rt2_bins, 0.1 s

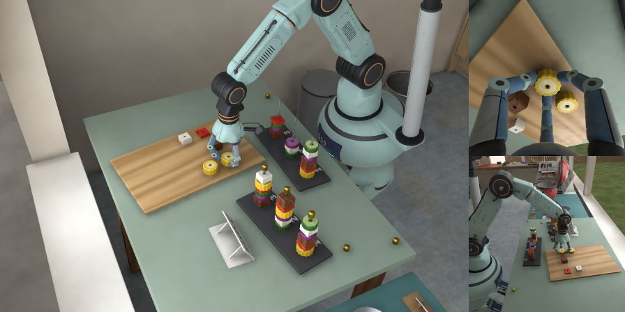R 465 72 37, -1 0 -100, 87 50 -1, 38, tips 0 -26 146, 24 14 146, -24 14 146. Base. Camera 927 1045 1054, -32 -65 -69, -90 43 2

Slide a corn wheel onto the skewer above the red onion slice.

0 123 129 133 128 128 128 213 128 128 128 128 128 128 128 128 128 128 128 128
